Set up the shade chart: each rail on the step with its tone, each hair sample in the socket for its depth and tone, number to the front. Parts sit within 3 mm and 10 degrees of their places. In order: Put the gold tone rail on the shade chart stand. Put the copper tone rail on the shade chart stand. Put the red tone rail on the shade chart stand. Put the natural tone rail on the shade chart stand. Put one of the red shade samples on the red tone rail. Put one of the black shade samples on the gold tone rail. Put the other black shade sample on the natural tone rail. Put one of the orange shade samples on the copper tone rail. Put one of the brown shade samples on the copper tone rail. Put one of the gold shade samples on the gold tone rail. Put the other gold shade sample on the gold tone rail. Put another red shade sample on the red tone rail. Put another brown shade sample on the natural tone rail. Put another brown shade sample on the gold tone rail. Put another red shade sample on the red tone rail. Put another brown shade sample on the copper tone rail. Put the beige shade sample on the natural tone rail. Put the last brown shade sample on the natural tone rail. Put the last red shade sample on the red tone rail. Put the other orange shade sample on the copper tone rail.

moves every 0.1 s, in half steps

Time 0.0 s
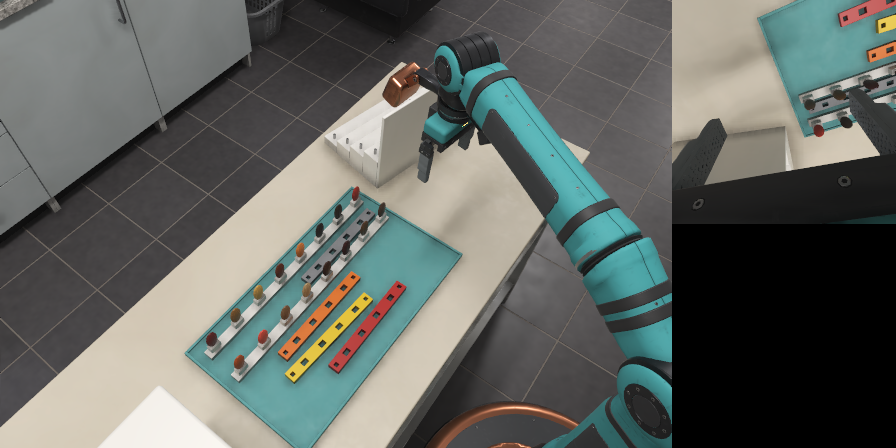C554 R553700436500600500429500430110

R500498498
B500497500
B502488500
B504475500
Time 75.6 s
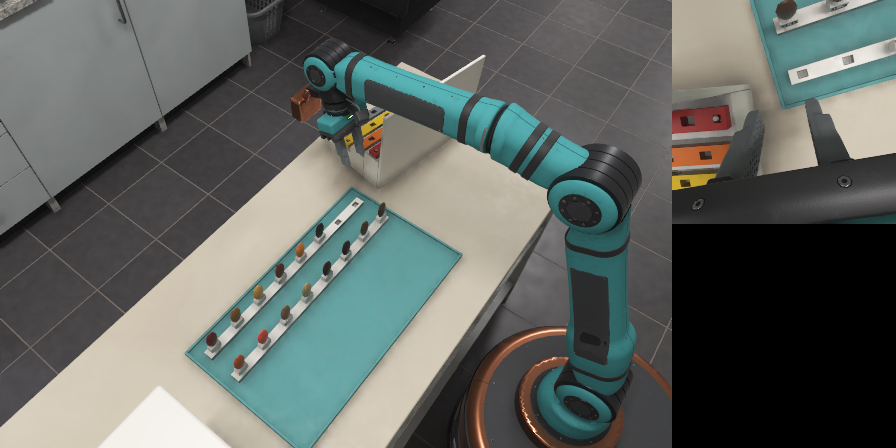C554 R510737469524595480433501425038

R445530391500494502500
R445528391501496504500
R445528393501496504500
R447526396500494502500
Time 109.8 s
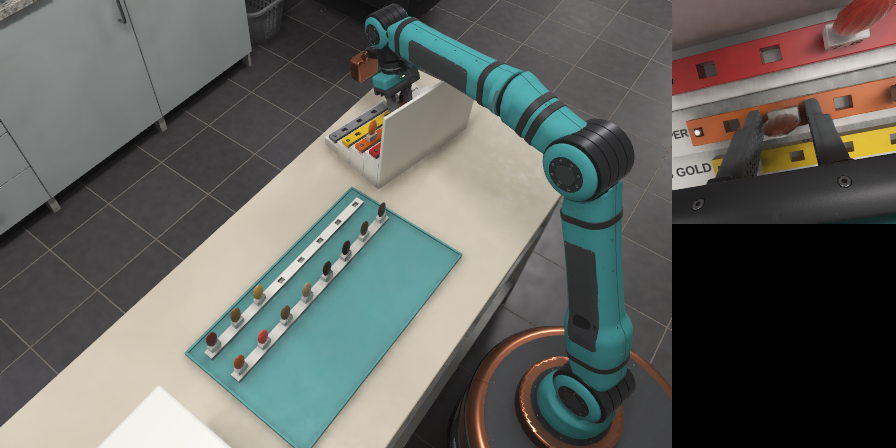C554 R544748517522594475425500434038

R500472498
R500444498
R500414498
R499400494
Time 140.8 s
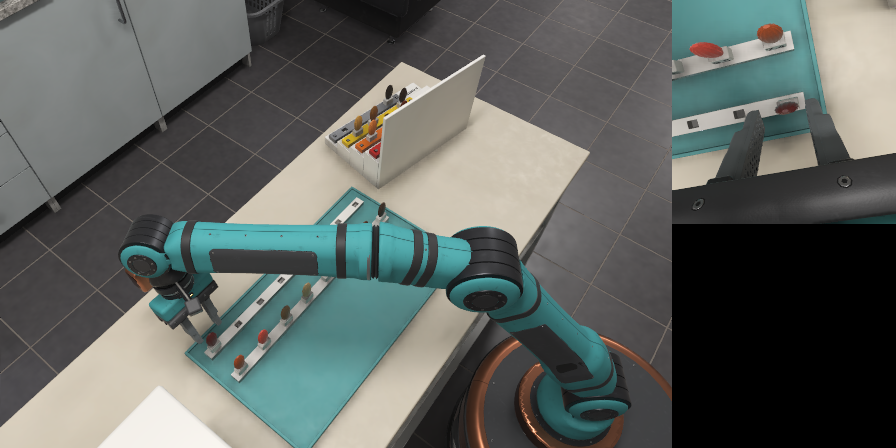C554 R441747369527594479438500422038

R504522497
R505546495
R505564495
R504564497
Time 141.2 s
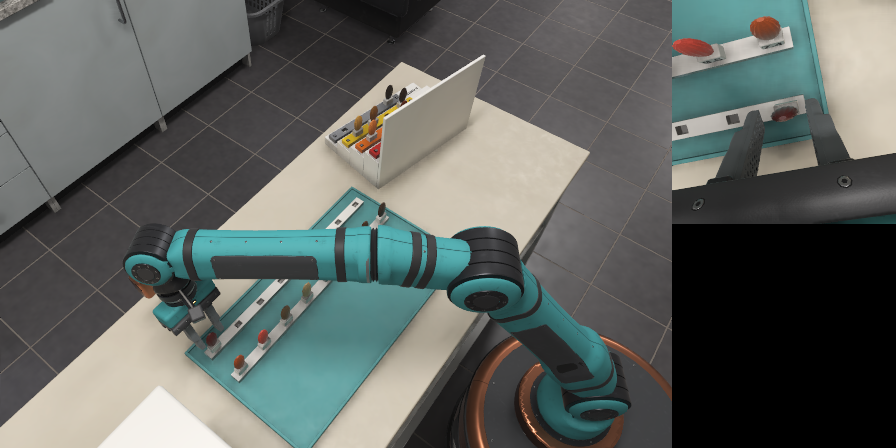C554 R441755369527594479438500422038

R504552499
R502538500
R502520500
hold
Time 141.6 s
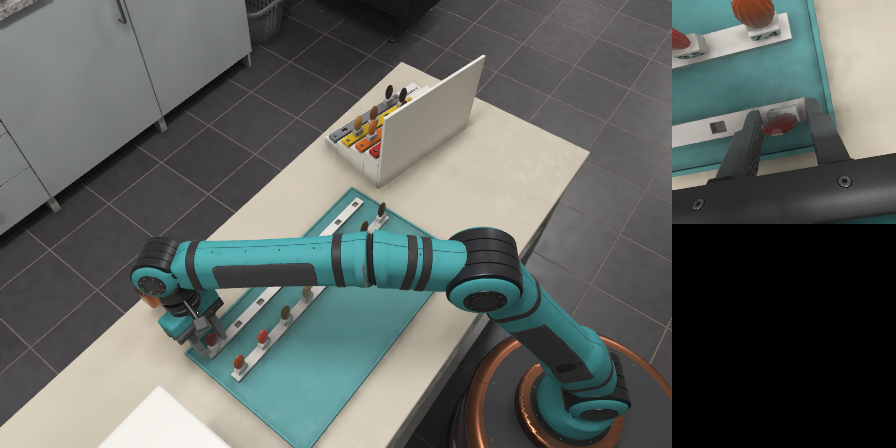C554 R441763369527594479438500422038

hold
hold
R504496499500500500481
hold
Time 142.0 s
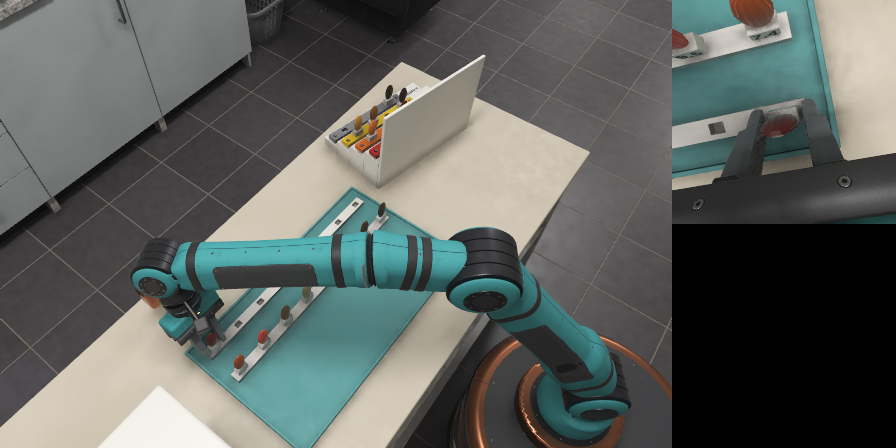C554 R441764369527594479438500422025

hold
R502496502
hold
R502496500500500500492
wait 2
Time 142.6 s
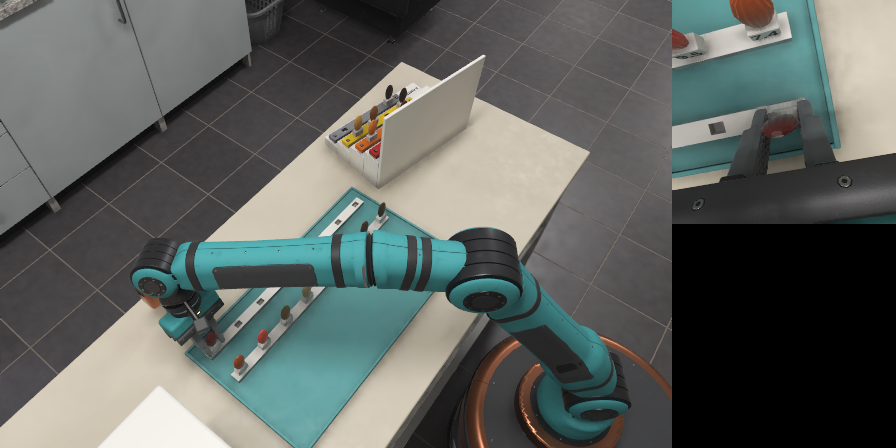C554 R441764369527594479438500422025

hold
R502484502
R502470502
R504462501
R509464505
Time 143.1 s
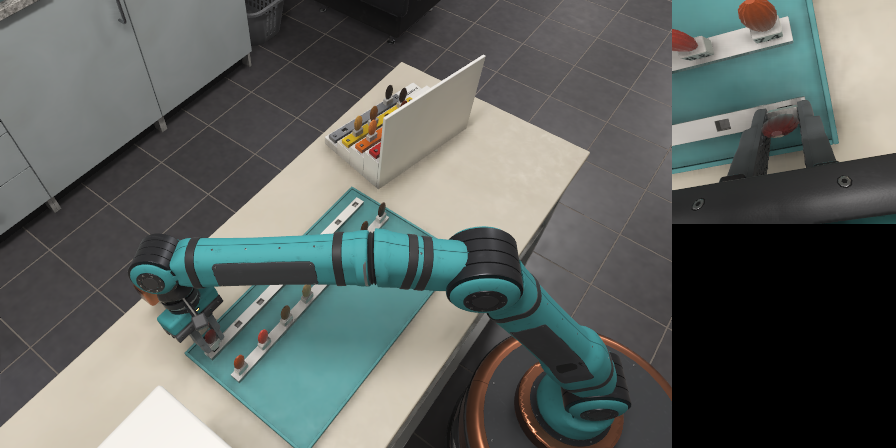C554 R441760369527594479438500422025

R523468521
R540470541
R557468565500502500500
R567466580
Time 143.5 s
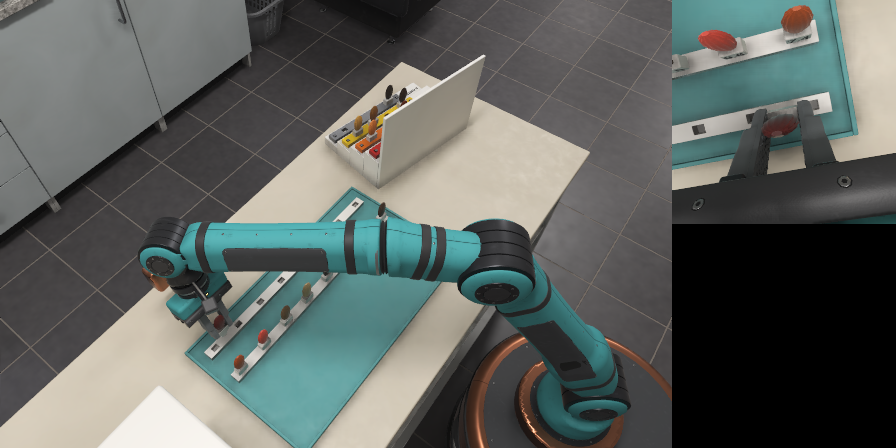C554 R447755376527594478438500422025

R571466591
R570466595502502500500
R568468598502504500500
R568468596
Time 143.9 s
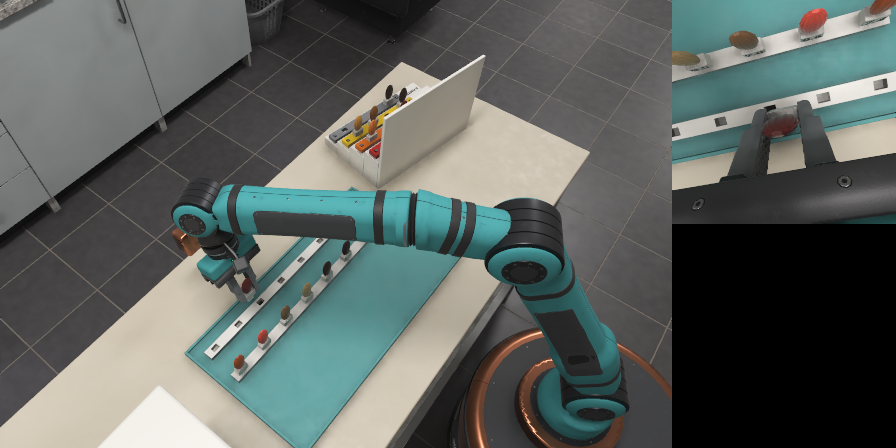C554 R460749393527594478436500423025

R568468598500502500500
R568468598500502500500
R568470598
R568470598502502500500
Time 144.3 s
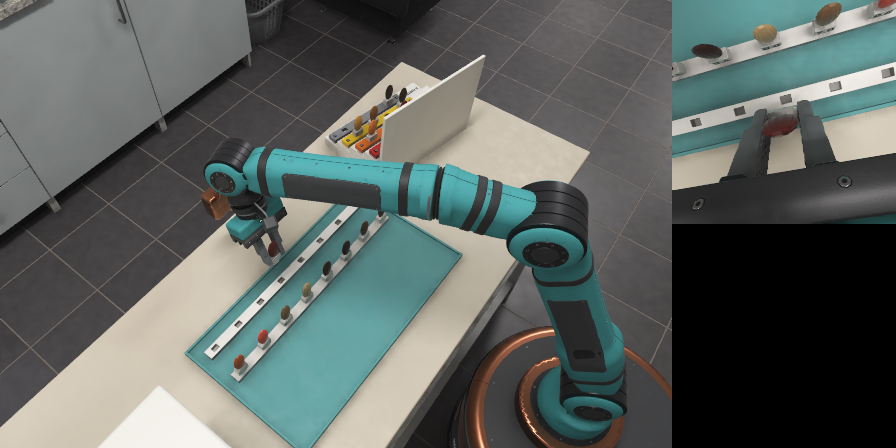C554 R472744412526594477435500424025

R568470598502502500500
R568468600502504500500
R568468600
R568470598500502500500
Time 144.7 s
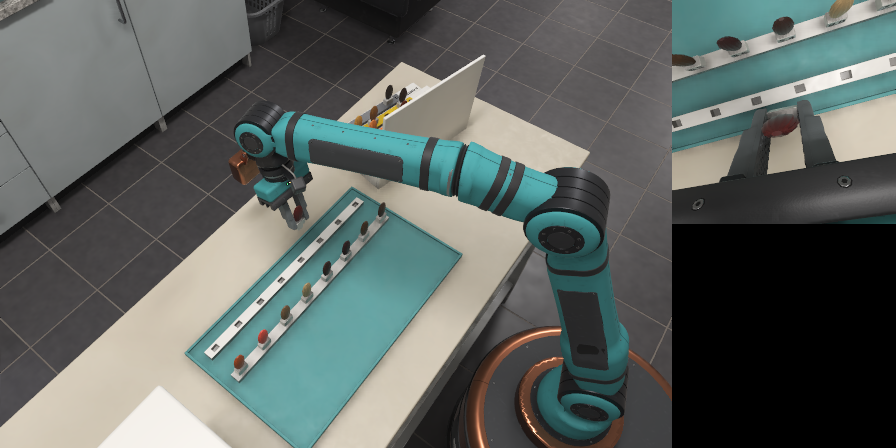C554 R484738430525594477433500426025

R568472598500502500500
R568472598500504500500
R568472600
R570472597
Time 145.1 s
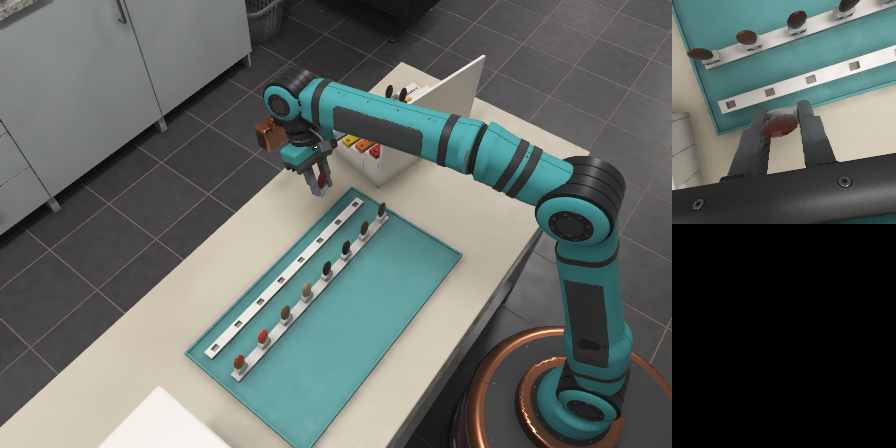C554 R495734447525594476432500427025

R570474597502502498500
R570476597502504498500
R570478599
R570478599500504500500
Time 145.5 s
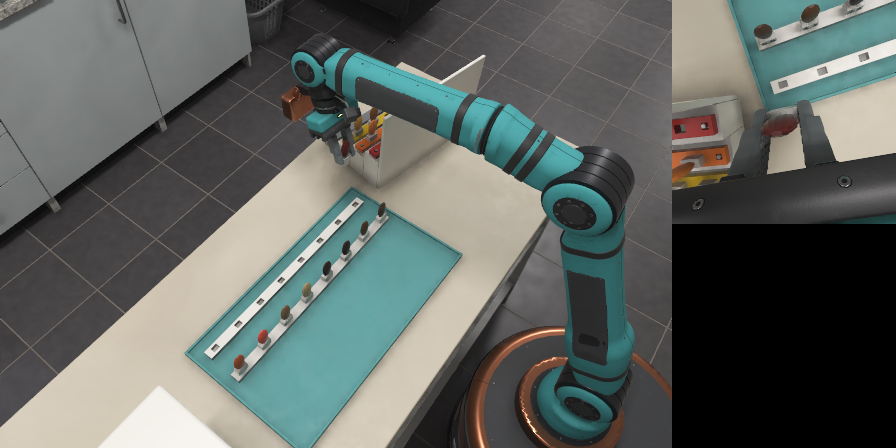C554 R509729468525594476430500428025

R570480597500504500500
R572482597500504500500
R572484597500504500500
R574488597502504500500
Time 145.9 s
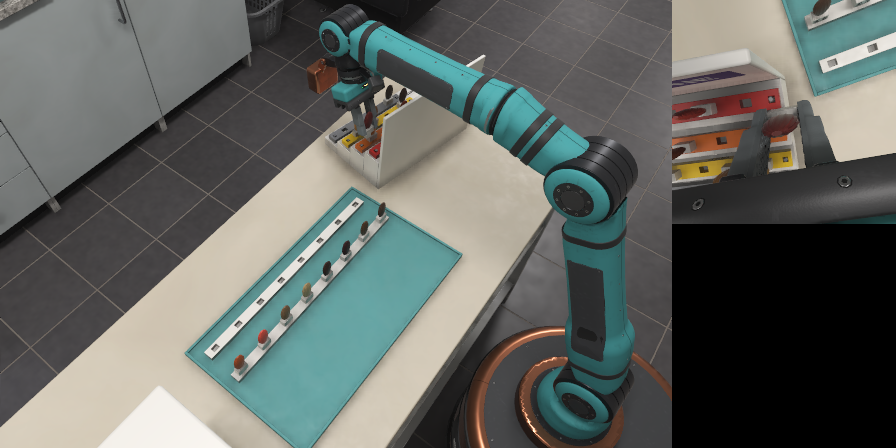C554 R521726486524594475428500430025

R574492595502504500500
R577498592502504498500
R581508588500504498500
R585518577500506500500
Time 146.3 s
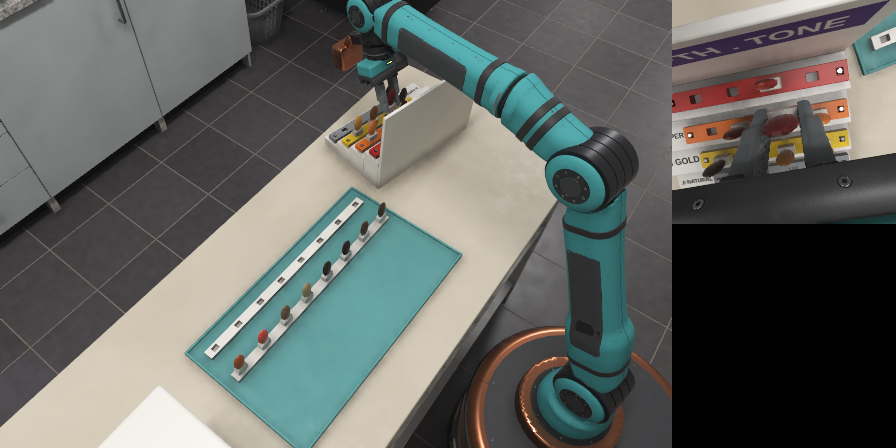C554 R535726504523594474426500433025

R583532549
R577544520502504500500
R556544494
R534536483
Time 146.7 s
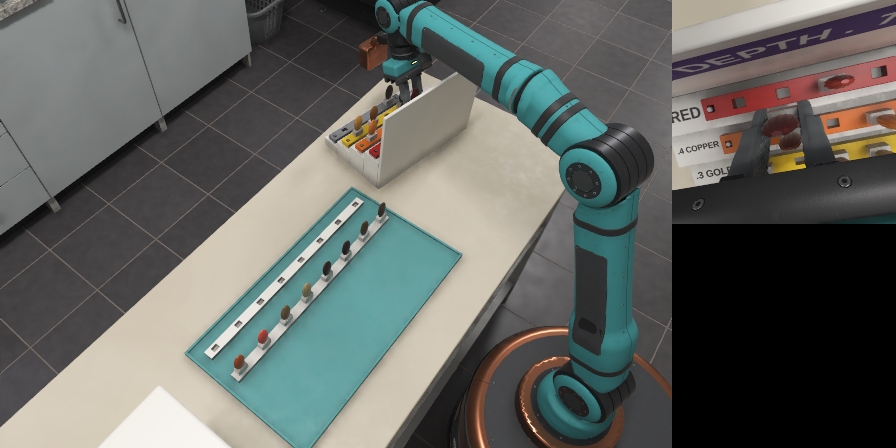C554 R549734510523594474424500435025

R514518484
hold
R499500496
hold
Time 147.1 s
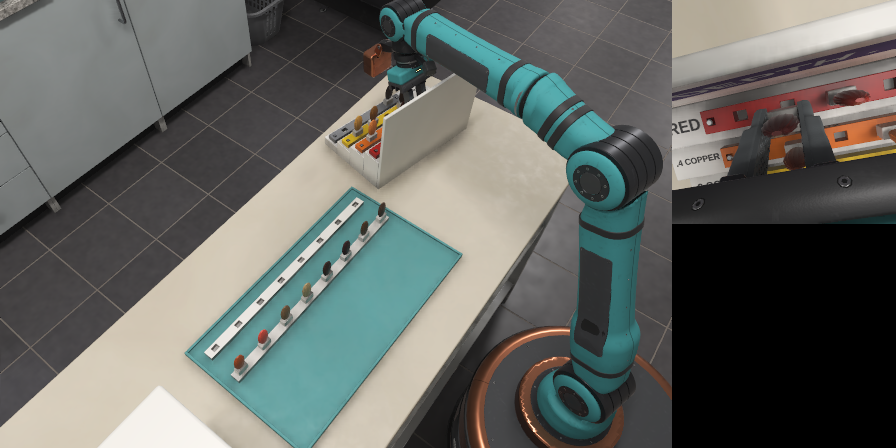C554 R551736509523594474424500435025

hold
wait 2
R499498496
hold
R499498496
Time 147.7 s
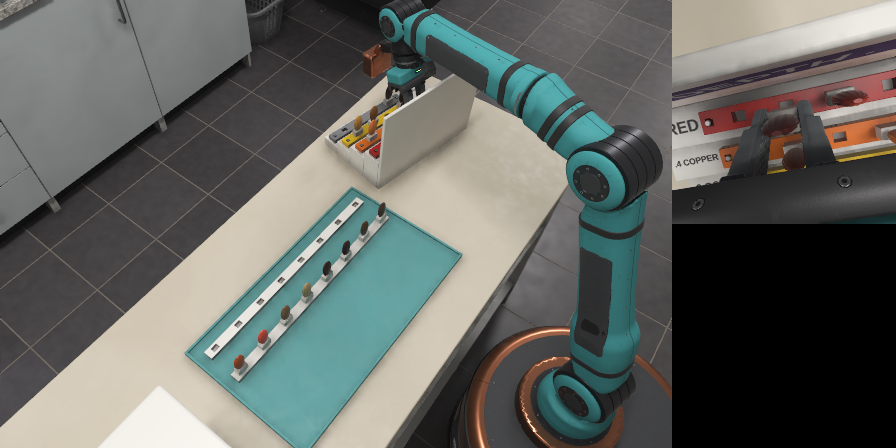C554 R551737508523594474424500435025

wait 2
R501498496
R505500491
R507502491
R505506493
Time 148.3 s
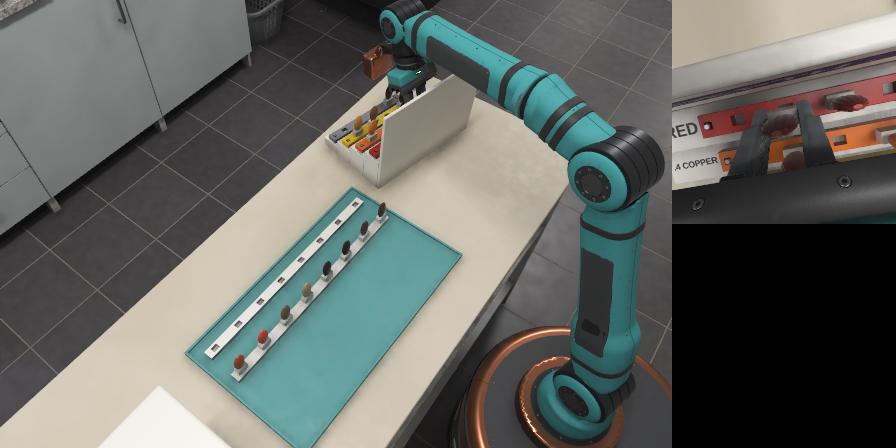C554 R551737507523594474424500435025

R501508496
R500510498
R500510498
R502512498
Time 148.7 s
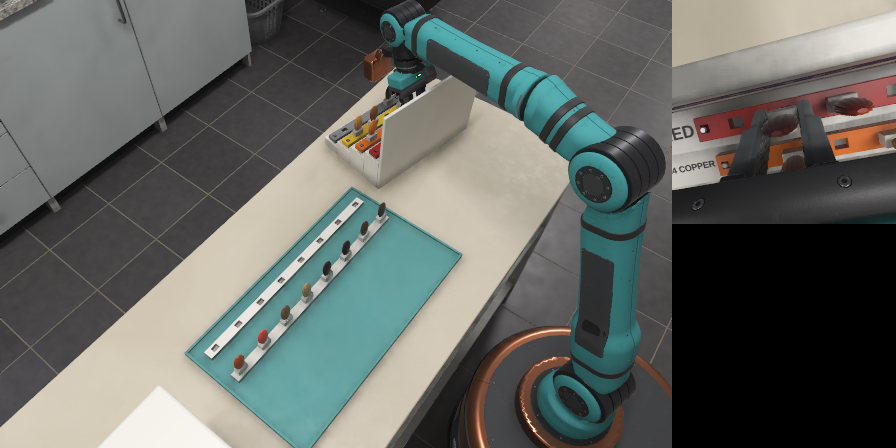C554 R552739507523594474424500435025

R502512498
R502510498
R500510498
R500506498
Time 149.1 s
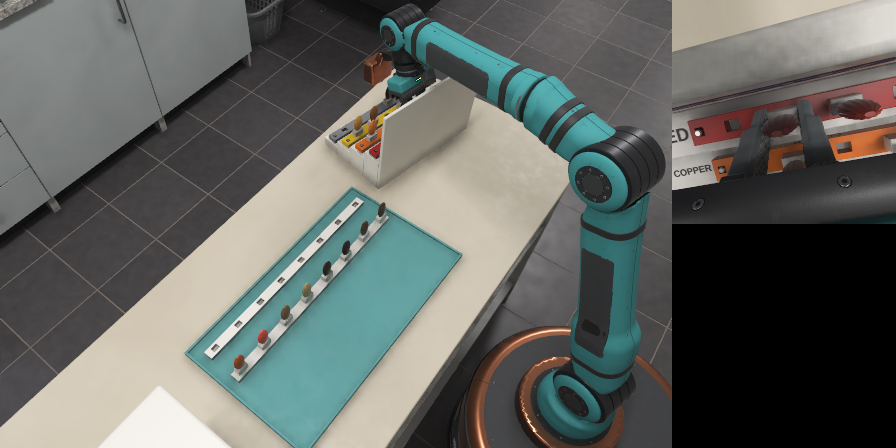C554 R552742507523594474424500435025

hold
hold
R502498498500500500513
hold
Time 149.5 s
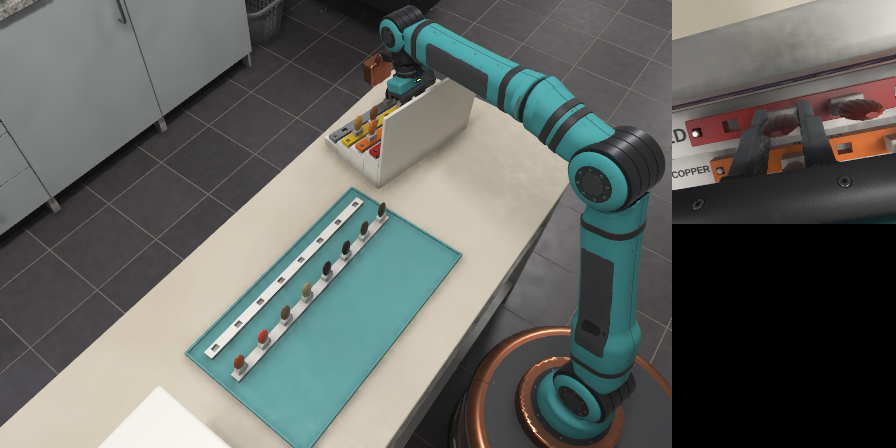C554 R552742507523594474424500435026

hold
hold
hold
hold
hold
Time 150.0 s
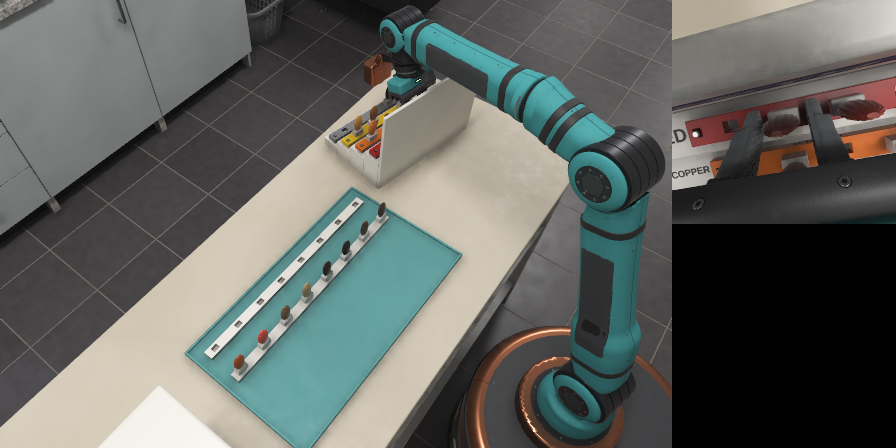C554 R552743507523594474424500435038

R500472498
R500446498
R502416498
R499404494
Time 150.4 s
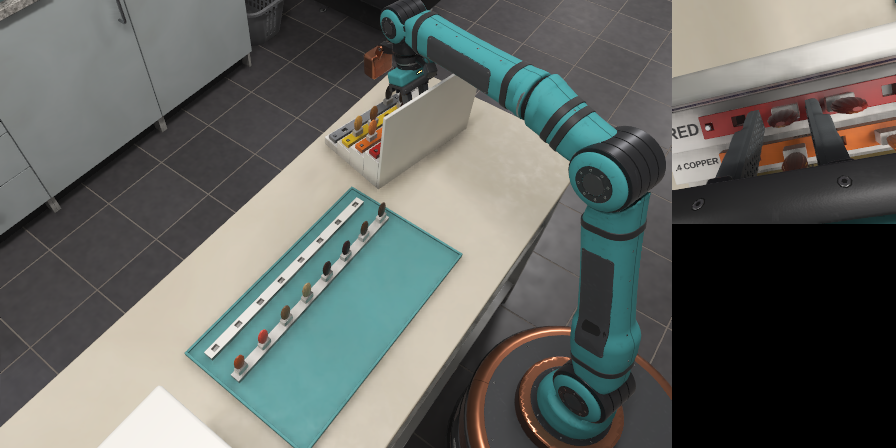C554 R552735507523594474424500435038

R481400482500498500500
R459408465
R430440447500496500500
R412474435500496500500
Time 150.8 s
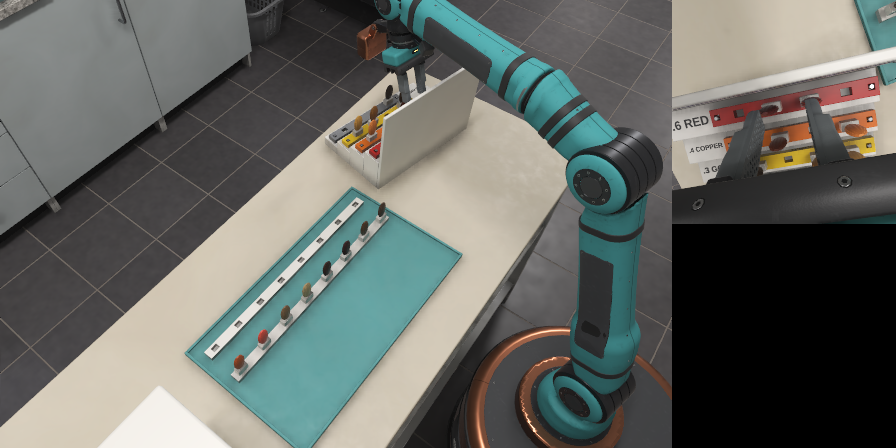C554 R545718502523594475425500434038

R401506429500494502500
R401524427500494502500
R405534426500494502500
R411540425502494502500
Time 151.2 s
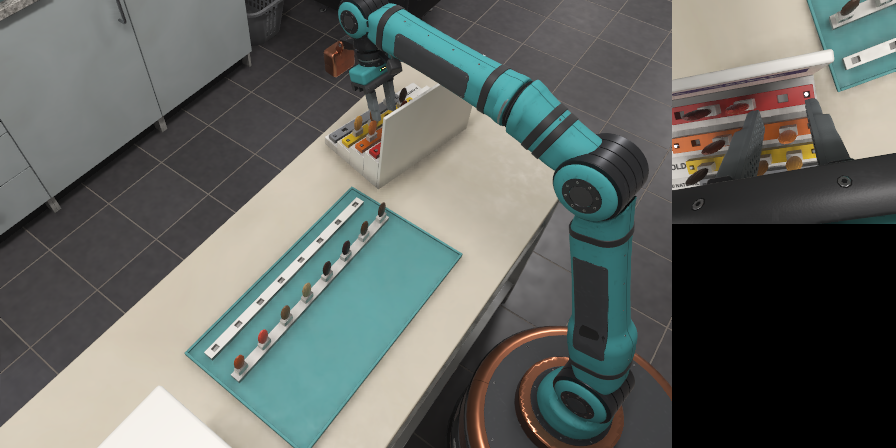C554 R527722489523594476428500431038

R418546420502494502500
R428548415503494504500
R451554408501492504500
R476558402501488504500
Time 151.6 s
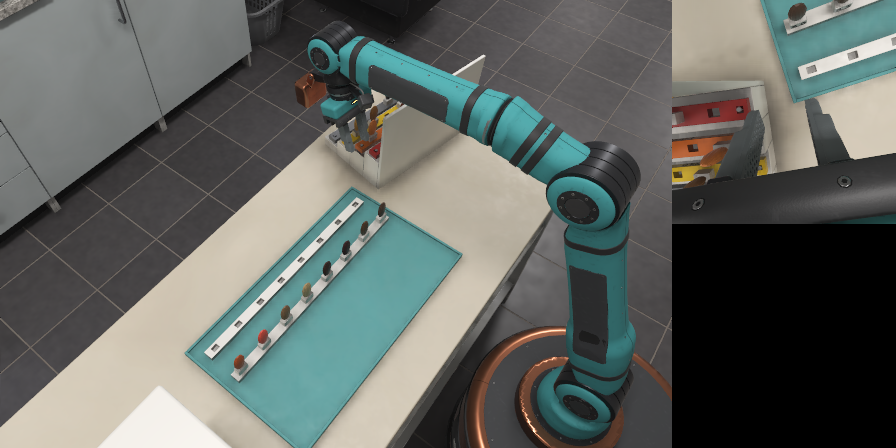C554 R514730476524595478431501428038

R513560403503488504500
R540556408503488504500
R564550421503492504500
R572542436500494502500
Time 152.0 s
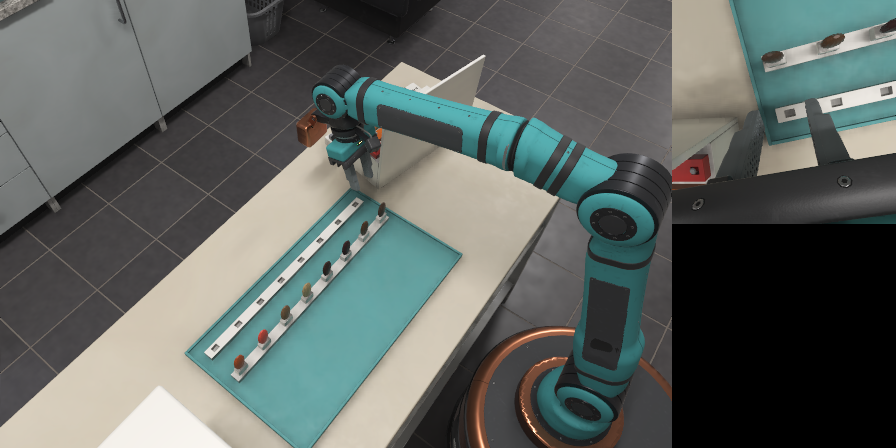C554 R518742456524595482437501422038

R564530455
R549520471
R528510484
hold
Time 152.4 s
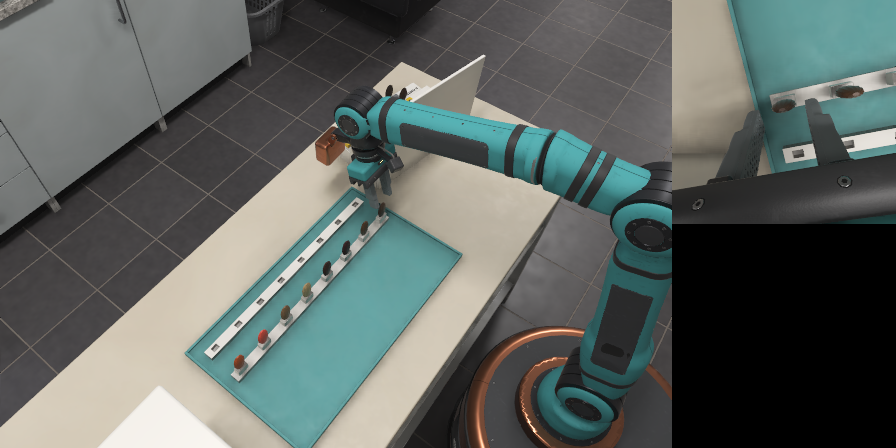C554 R528747450523596482438500422038

hold
hold
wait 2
R502496502
R504496501
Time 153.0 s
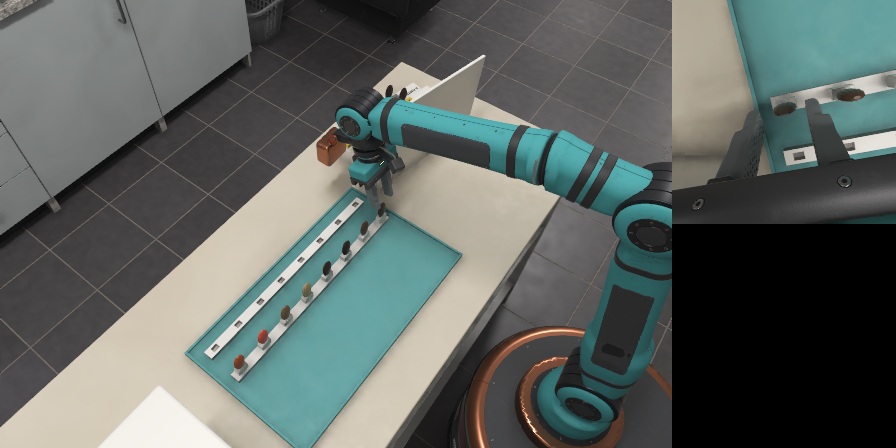C554 R528747450523595482438500422038

hold
hold
R502498500
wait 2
R502522500500498502500
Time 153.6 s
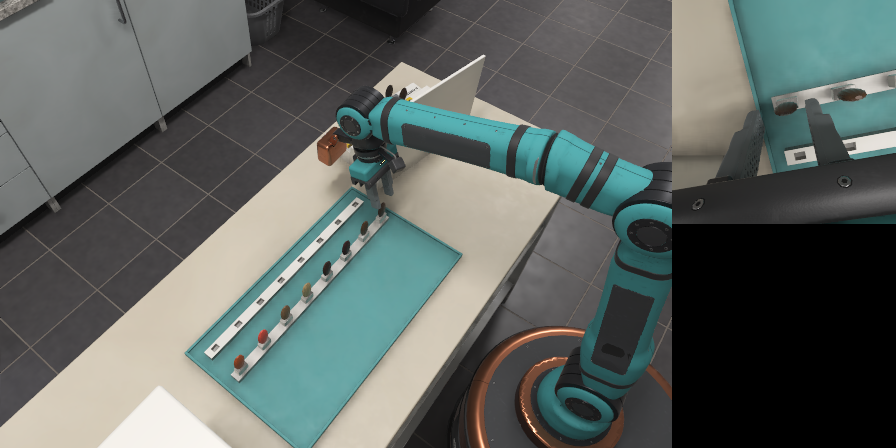C554 R528747450523595482438500422038

R502548500
R502566500
R502566500
R504554499
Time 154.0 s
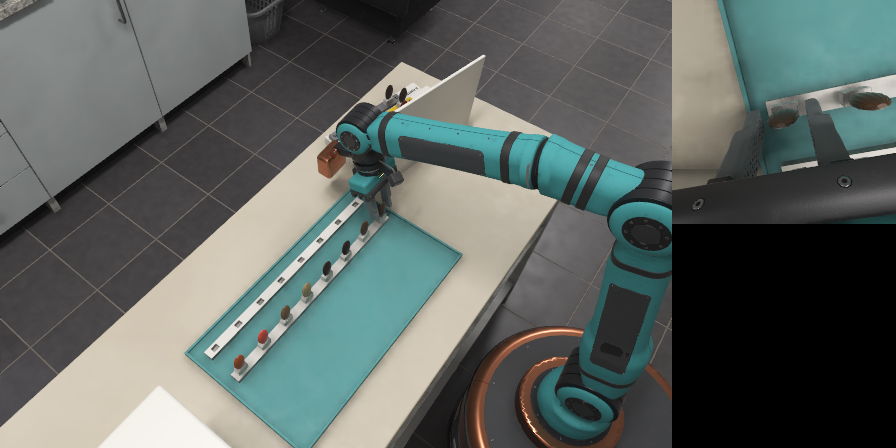C554 R528759450523596482439500421038

R502540500
R502520500
hold
hold
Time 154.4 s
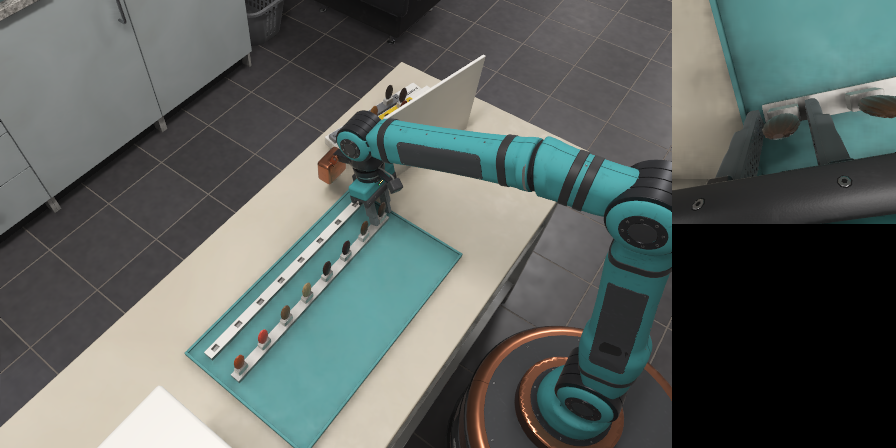C554 R528763450523596482439500421038

R502498498500500500481
hold
hold
R502498500
hold
R502498500500500500492
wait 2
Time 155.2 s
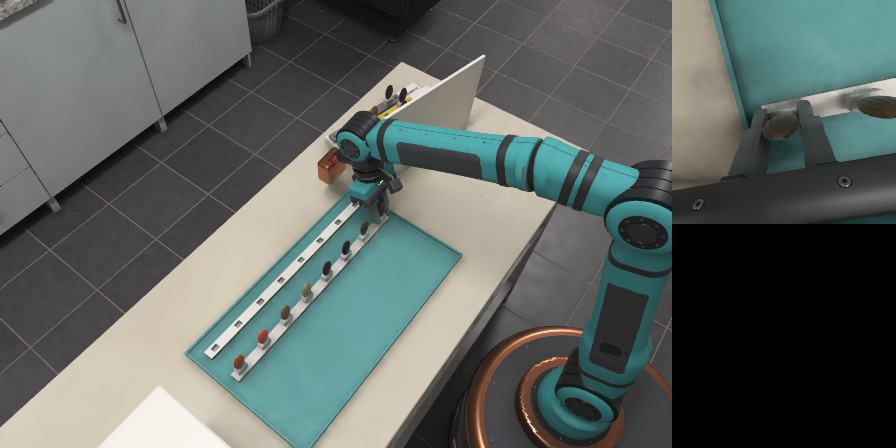C554 R528763450523596482439500421025

R502486500
R502472500
R500464500
R497462505
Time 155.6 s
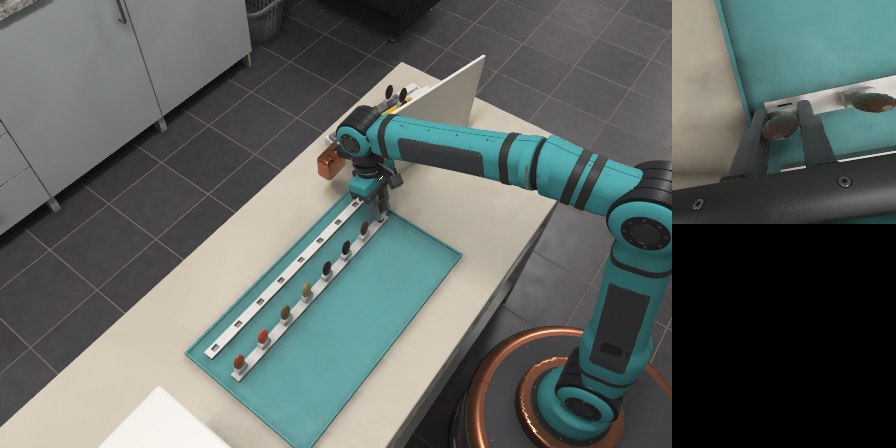C554 R528759450523596482439500421025

R482464517
R464464531
R442462550500502500500
R430460566
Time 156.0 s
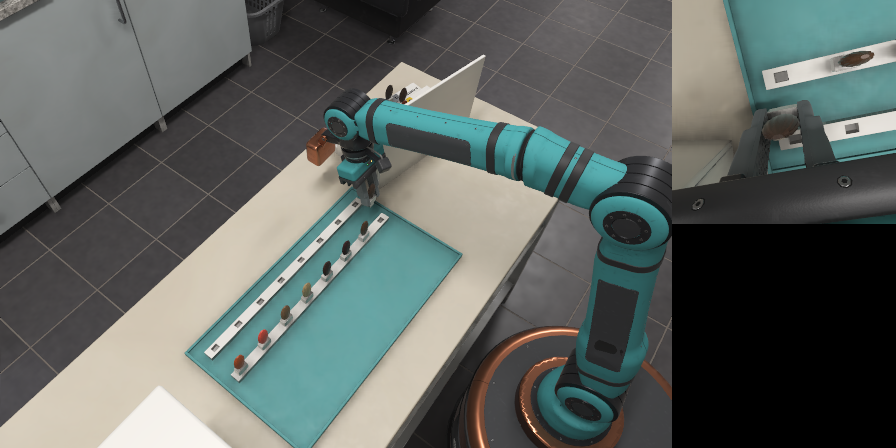C554 R522753455523596482438500421025

R428460579
R429464586500502500500
R436468594500504500500
R443474599500506500500
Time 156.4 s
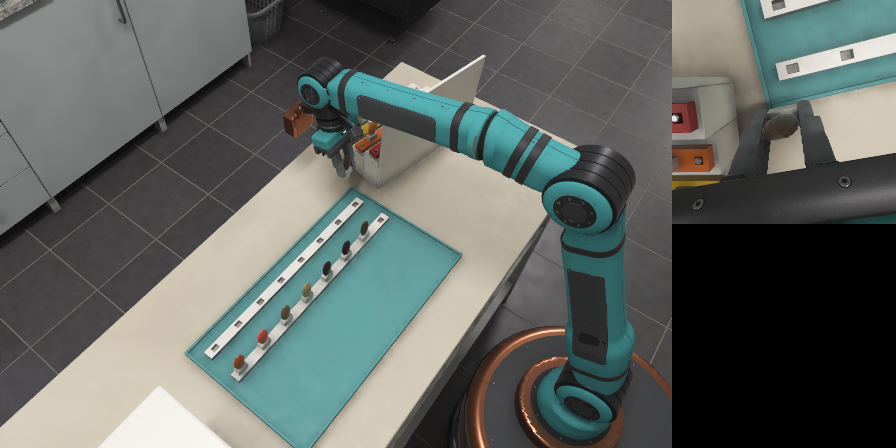C554 R508747471523596481437500422025

R456480607500506500500
R469486613502508502500
R486494617502508502500
R502498619500510500500
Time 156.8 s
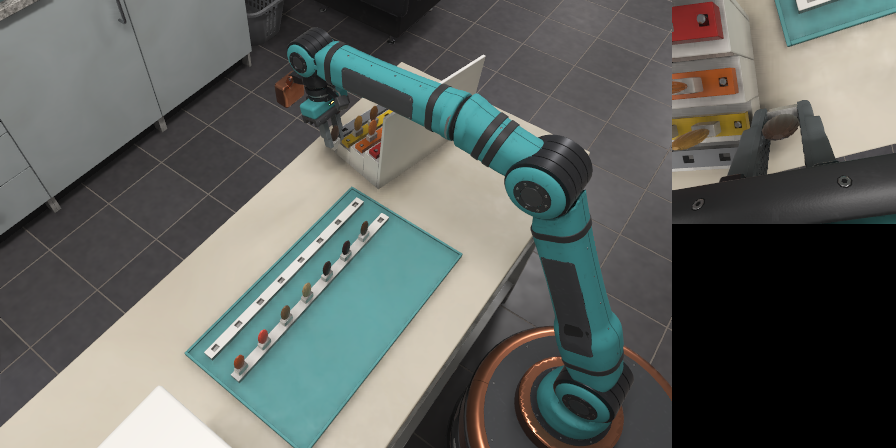C554 R501744494521596481433500426025

R514502617500510500500
R526506616500510500500
R538508612502510500500
R549514606500510500500
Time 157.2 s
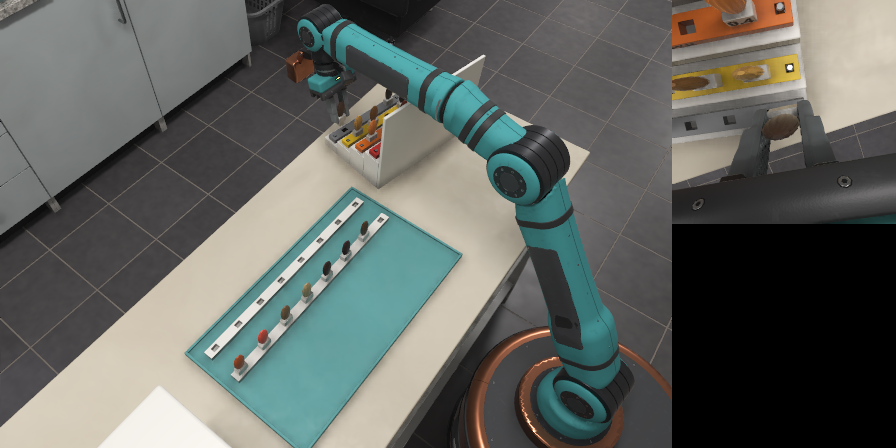C554 R506746516520596479428500431025

R562518598500508500500
R573522587500506500500
R581524572502504500500
R580524556
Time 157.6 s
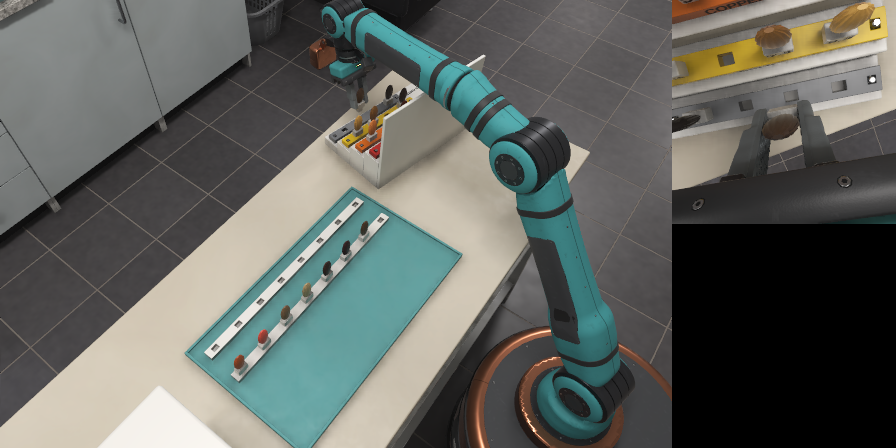C554 R519750532519596478425499434025

R567520535
R549514521
R527506508
R510502503
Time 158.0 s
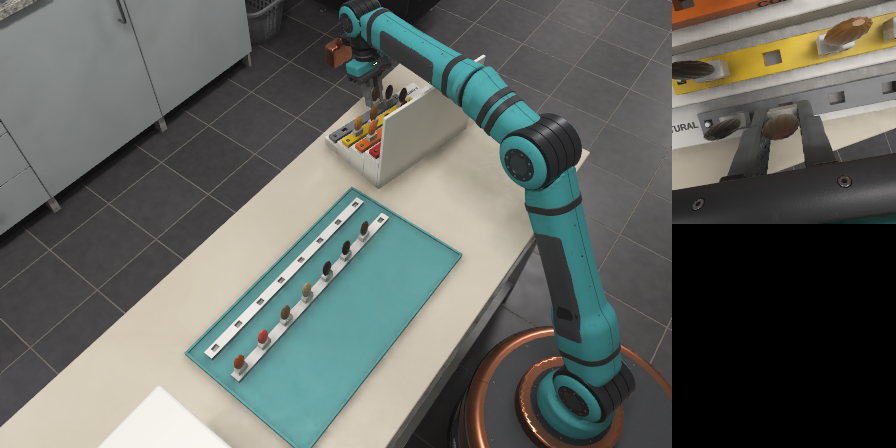C554 R527753536519596478425500434025

hold
hold
R500496498500502500500
hold
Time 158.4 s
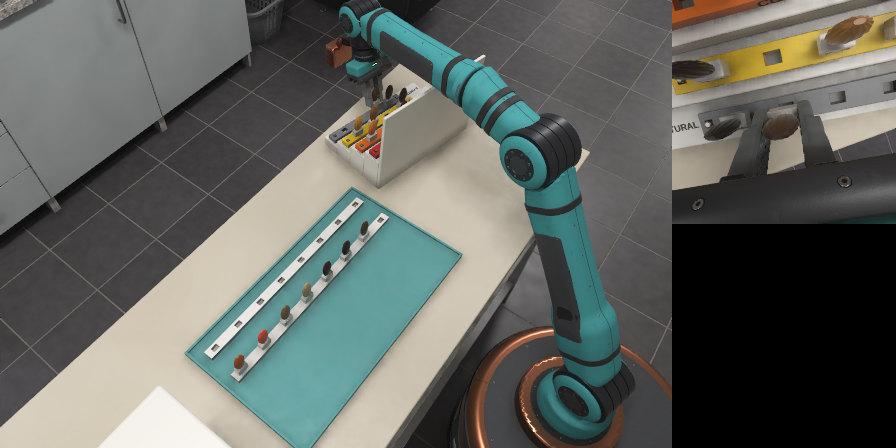C554 R527753536519596478425500434025

hold
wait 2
R499498496
hold
hold
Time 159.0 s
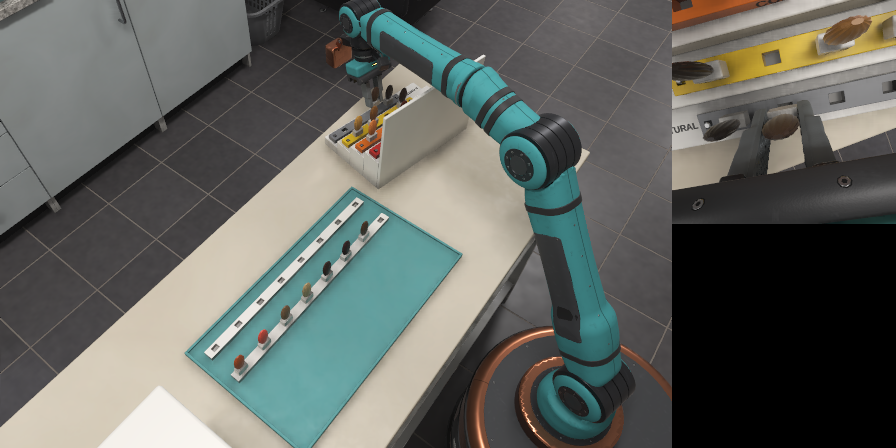C554 R527753536519596478425500434025

R500496498
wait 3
R502500498
R502504498
R502506498
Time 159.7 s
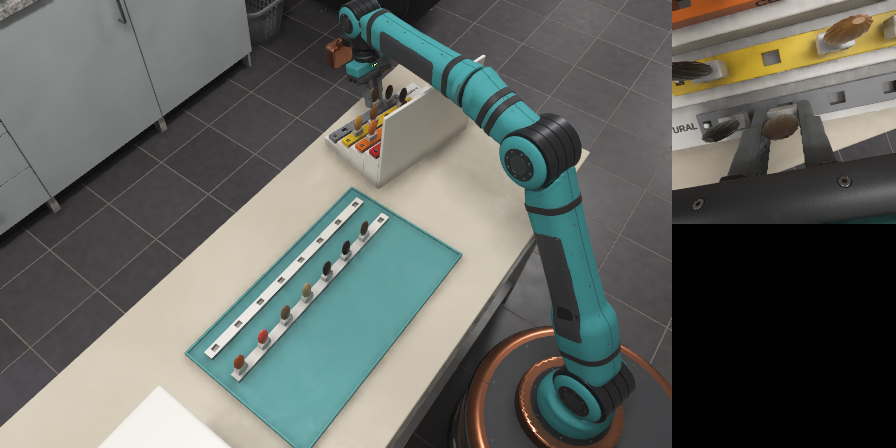C554 R527754536519596478425500434025

R500508498
R500510498
R502512498
R502512498
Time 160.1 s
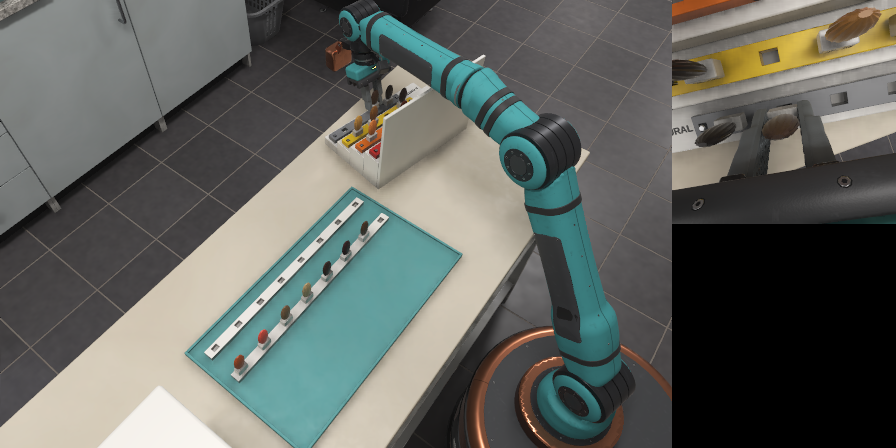C554 R527756536519596478425500434025

R502510498
R500510498
R500508498
R500506498
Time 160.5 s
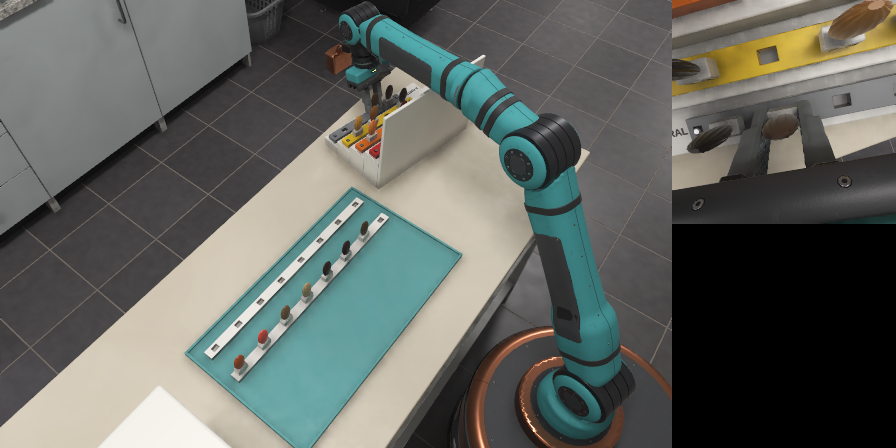C554 R527759536519596478425500434025

hold
hold
hold
R502498498500500500513
hold
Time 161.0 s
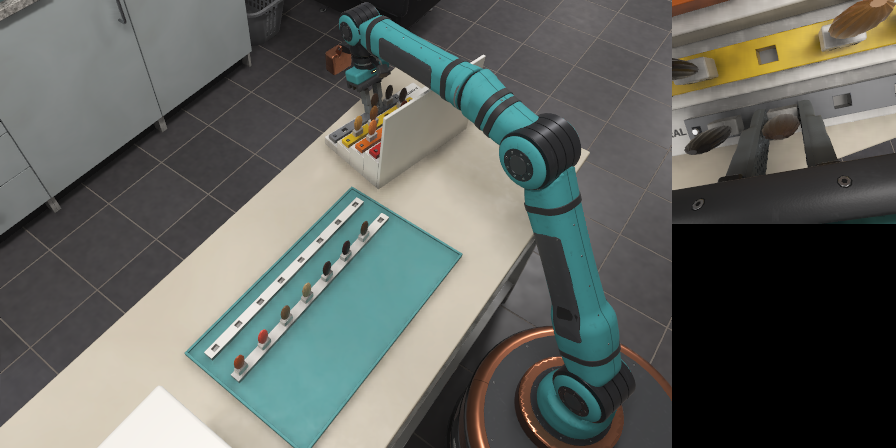C554 R527759536519596478425500434037

hold
hold
hold
hold
R500472498
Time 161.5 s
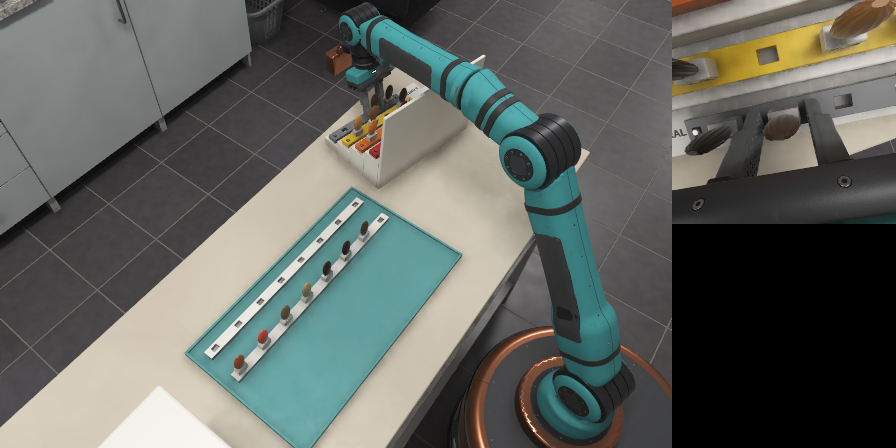C554 R527759536519596478425500434038

R500444498
R499412496
R500398488
R492394469500498500500
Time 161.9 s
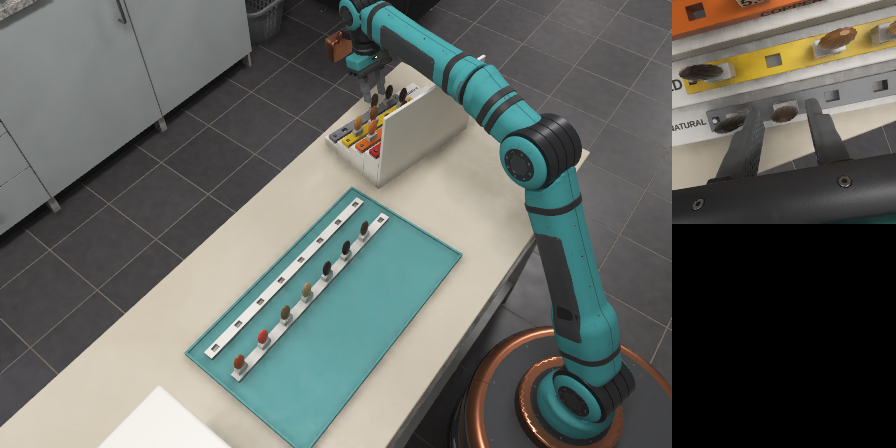C554 R527746535519596478425500434038

R484398444500496498500
R472420417498492498500
R465444396498492498500
R460468384498490498500
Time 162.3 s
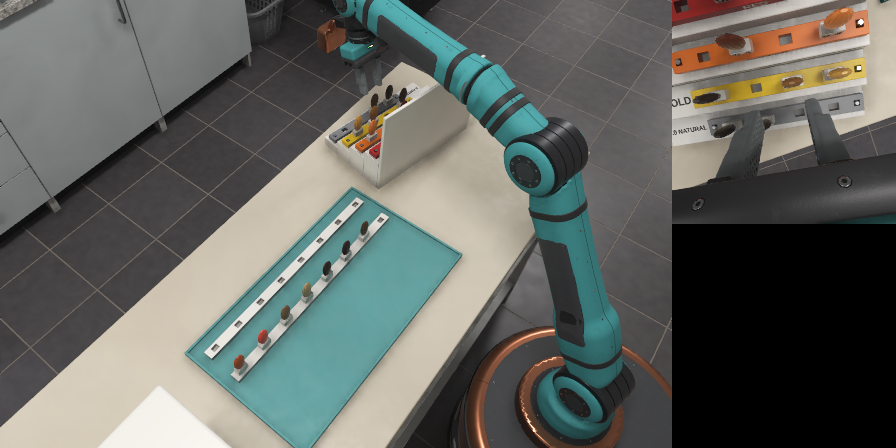C554 R522731522520595478427500431038

R461476378498490498500
R463488378498492498500
R469496377498492498500
R475508374498492498500
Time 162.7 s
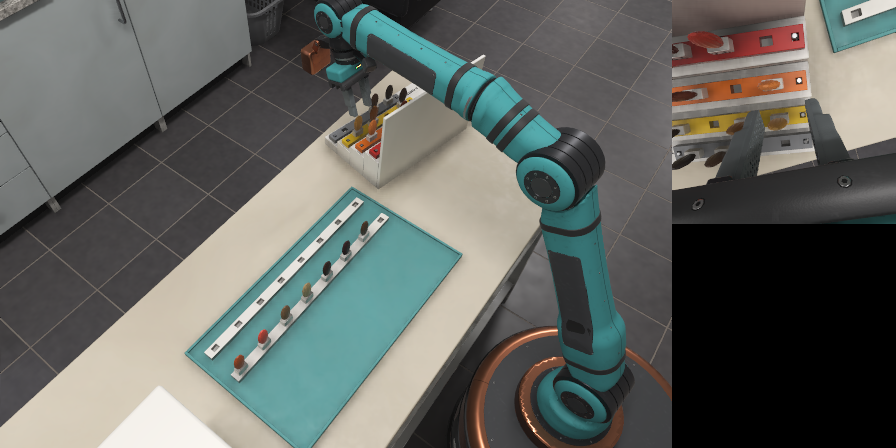C554 R516728499523595479432500427038

R483516375498492498500
R491528376498494500500
R498536379498494500500
R504544382498494500500
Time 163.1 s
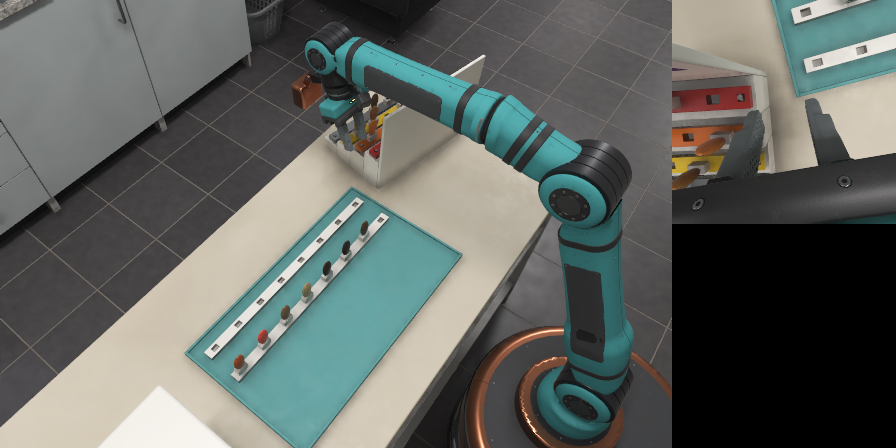C554 R513733476525594479435500424038

R508548384
R512548383500496500500
R516544383500496500500
R517536387
